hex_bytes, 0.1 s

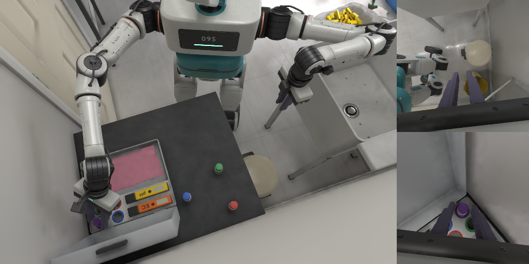R -344 857 22, -25 84 -48, -89 0 46, 42. L 292 828 430, 0 100 0, 31 0 -95, 20. Base. Camera 921, -2 93 36, 100 2 0

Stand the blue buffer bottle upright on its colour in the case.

8167B171E82C7FF7BBAB3800800800800800800D79800800800
